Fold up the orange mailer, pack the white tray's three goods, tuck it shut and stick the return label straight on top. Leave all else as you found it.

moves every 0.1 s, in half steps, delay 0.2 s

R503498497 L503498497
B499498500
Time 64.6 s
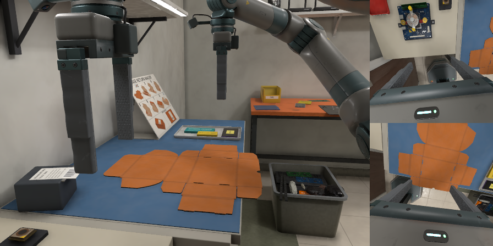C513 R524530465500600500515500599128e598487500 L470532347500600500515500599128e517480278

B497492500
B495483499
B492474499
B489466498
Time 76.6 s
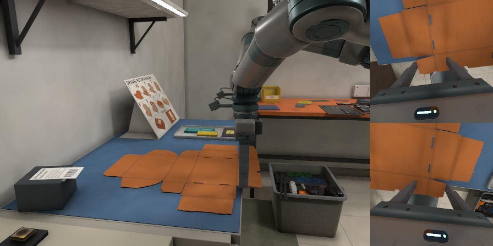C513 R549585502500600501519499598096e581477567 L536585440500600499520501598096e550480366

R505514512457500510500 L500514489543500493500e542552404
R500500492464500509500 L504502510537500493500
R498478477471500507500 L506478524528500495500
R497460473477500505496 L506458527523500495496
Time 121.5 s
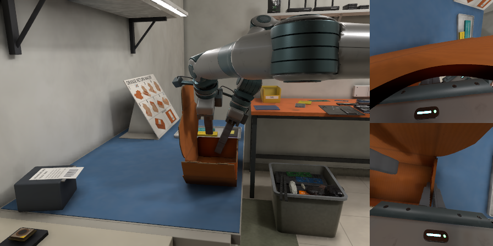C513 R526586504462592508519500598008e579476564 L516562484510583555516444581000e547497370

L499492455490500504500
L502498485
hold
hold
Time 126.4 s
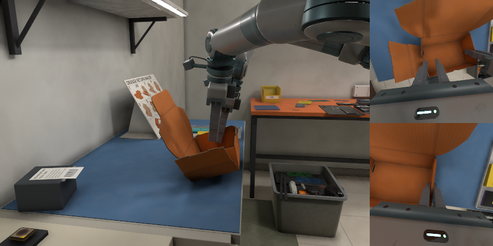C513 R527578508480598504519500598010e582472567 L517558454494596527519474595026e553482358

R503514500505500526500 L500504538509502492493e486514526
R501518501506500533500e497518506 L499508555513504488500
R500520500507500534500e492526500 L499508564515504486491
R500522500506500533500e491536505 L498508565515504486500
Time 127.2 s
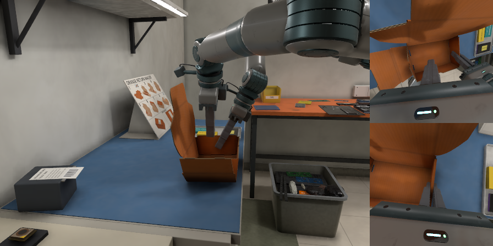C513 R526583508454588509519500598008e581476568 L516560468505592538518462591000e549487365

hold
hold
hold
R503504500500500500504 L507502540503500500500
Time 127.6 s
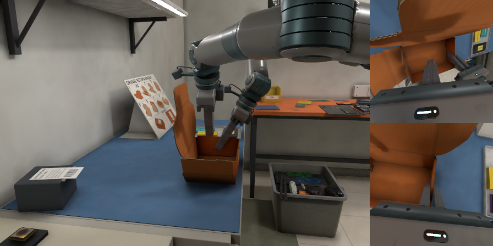C513 R526584508451587510519500598008e581480570 L516560471508591540517460590000e548489368

L514504580
L520506613
L520506624e479502607
L521508625e483502611
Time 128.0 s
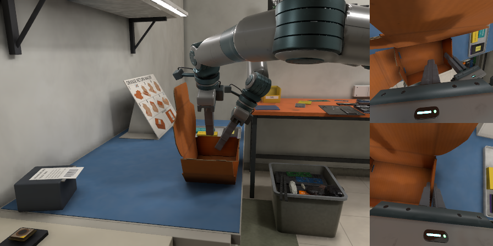C513 R526584508451586510519500598009e581481570 L517561478508591541517459589000e547490372

L520512621503500500500e486510611
L520528607
L517544586
L511550553
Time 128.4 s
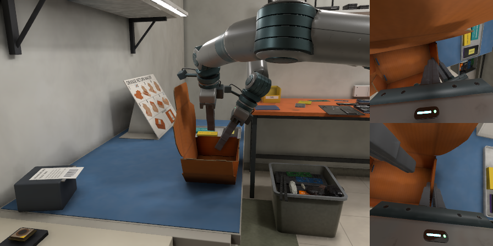C513 R526584508451586510519500598009e581481570 L520563499508591541518458589000e544490390

L505544526
R500508500 L504538510
R500512500 L503534503
R499516501 L501530504
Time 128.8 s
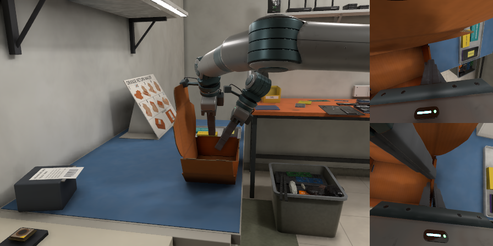C513 R526584508450586510519500598009e581481570 L521571508508591541517458589000e543495400

R497520500 L501530504
R496522501 L501536504
R496524501 L503538506
hold
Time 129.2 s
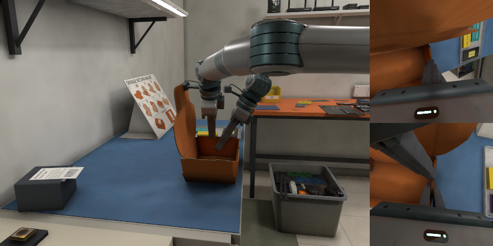C513 R526584508450586510520500598009e581481570 L521573508508590543517457588000e543497400

hold
hold
L501538504
hold
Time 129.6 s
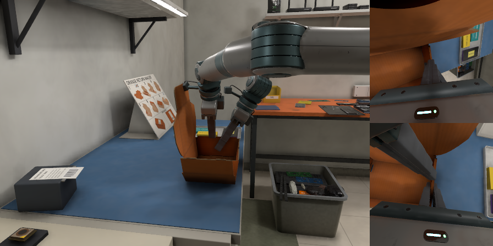C513 R526585508450586510519500598009e581482570 L521573508509590543517456588000e543498400

hold
R500512500500498497510
R500508500500498497507
R500500500500500497500 L501538504
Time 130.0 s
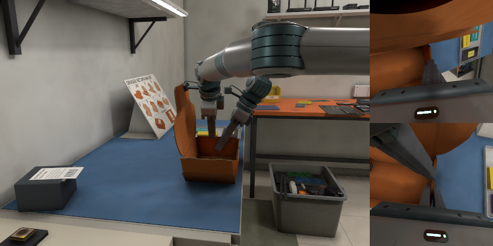C513 R526585508450586510519500598009e581482570 L521573508509590543517456588000e543498400

R501486501
R503486500 L501542499
L500546500
L500550500
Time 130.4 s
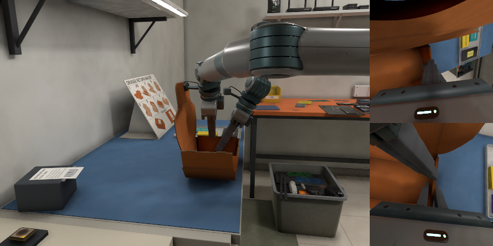C513 R526586508451587509519500598016e581483570 L521573509509589544517455588000e543498400

L500554500
hold
hold
hold
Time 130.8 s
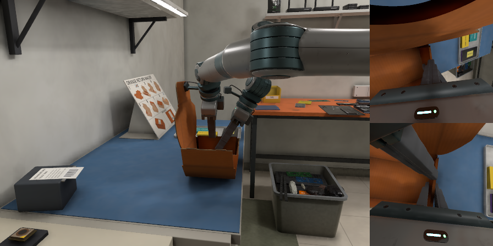C513 R527585508451587510519500598017e581482570 L521573509509589545517454587000e543499400

hold
L500552494
L500548492
L498546489
R499500501 L499544487
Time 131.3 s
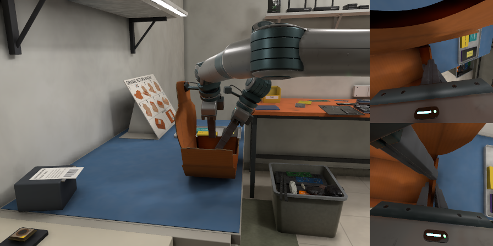C513 R527585508451587509519500598017e581482570 L521573509509589545517454587000e543499400

hold
R500500506
hold
hold
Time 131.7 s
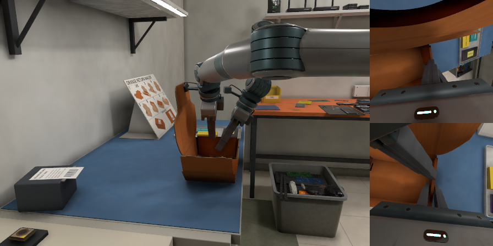C513 R526585508451587509519500598016e581482570 L521573508509589545517454587000e543499399

R499500501 L499500501500500500500
hold
hold
L501502501
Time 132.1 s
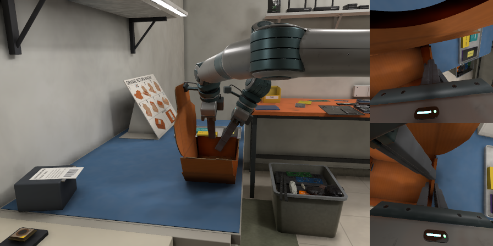C513 R526585508451587509519500598016e581482570 L521573508509589545517454587000e543499399

R504498499
hold
hold
R504500502
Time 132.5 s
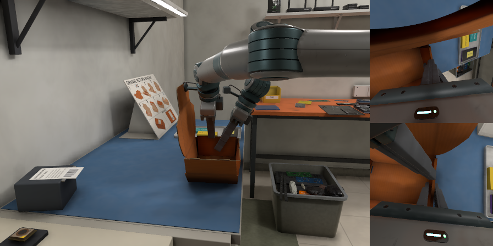C513 R526585508451587509519500598016e581481570 L521573508509589545517454587000e543499399

hold
R503500503
R503500503
R503500503
R504500504
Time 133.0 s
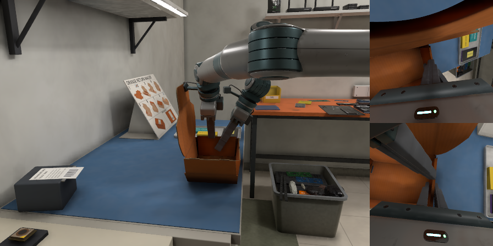C513 R526585508451587509519500598016e581481570 L521573508509589545517454587000e543499399

hold
R503500503
R503500503
R503500503
